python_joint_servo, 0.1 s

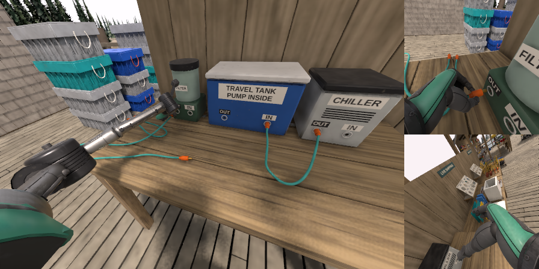R joints 58 119 17 125 85 -99 137, 330 -397 529, 92 -1 -39, -5 -100 -7, 96, tips 15 -12 123, 21 106 124, 4 106 125, -13 107 122, -28 104 102. L joints 68 50 -55 83 20 -81 128, 686 417 67, 63 -2 -77, -3 -100 1, 5, tips 17 -32 124, 15 -60 126, 7 -45 62, -10 -44 56, -22 -42 50. Torso joints 212. Base. Head 20 30. Camera 157 31 423, 72 30 -62, 34 -94 -6
right.servo_j([1.012, 2.084, 0.292, 2.178, 1.491, -1.732, 2.398])
right.gripper.move(0.096)
right.move_thumb(0.015, -0.012, 0.123)
right.move_index(0.021, 0.106, 0.124)
right.move_middle(0.004, 0.106, 0.125)
right.move_ring(-0.013, 0.107, 0.122)
right.move_little(-0.028, 0.104, 0.102)
left.servo_j([1.179, 0.880, -0.964, 1.442, 0.347, -1.409, 2.241])
left.gripper.move(0.005)
left.move_thumb(0.017, -0.032, 0.124)
left.move_index(0.015, -0.060, 0.126)
left.move_middle(0.007, -0.045, 0.062)
left.move_ring(-0.010, -0.044, 0.056)
left.move_little(-0.022, -0.042, 0.050)
torso.move(0.212)
base.move(0.000, 0.000, 0.000)
head.move(0.351, 0.519)

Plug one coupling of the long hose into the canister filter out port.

left.servo_j([1.182, 0.874, -0.965, 1.434, 0.345, -1.408, 2.240])
left.gripper.move(0.000)
left.move_thumb(0.019, -0.050, 0.118)
left.move_index(0.019, -0.038, 0.118)
left.move_ring(-0.011, -0.044, 0.056)
left.move_little(-0.022, -0.043, 0.050)
